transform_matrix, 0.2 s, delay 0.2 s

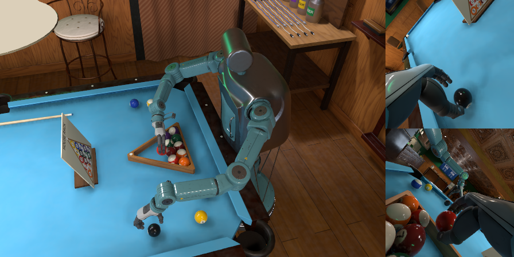R 508 49 847, 9 49 -87, 15 85 50, 51, tips 15 13 124, 21 79 125, 4 79 125. L 637 440 842, -17 3 -98, -97 17 17, 63, tips 15 -7 124, 21 -86 125, 4 -86 125. Base. Camera 684 1186 2063, -20 -70 -68, -96 27 1
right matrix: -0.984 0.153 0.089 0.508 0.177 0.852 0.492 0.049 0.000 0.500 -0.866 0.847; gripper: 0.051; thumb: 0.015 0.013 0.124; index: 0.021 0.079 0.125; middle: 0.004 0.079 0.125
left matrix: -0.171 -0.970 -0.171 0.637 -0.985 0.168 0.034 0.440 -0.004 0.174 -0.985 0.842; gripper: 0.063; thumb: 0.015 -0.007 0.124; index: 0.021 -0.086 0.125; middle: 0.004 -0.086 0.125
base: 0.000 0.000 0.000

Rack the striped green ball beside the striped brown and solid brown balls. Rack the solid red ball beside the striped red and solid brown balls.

right matrix: -0.983 0.157 0.100 0.509 0.186 0.849 0.494 0.049 -0.007 0.504 -0.864 0.804; gripper: 0.036; thumb: 0.015 0.027 0.122; index: 0.021 0.070 0.124; middle: 0.004 0.074 0.124
left matrix: -0.171 -0.970 -0.170 0.633 -0.985 0.168 0.034 0.441 -0.005 0.174 -0.985 0.803; gripper: 0.064
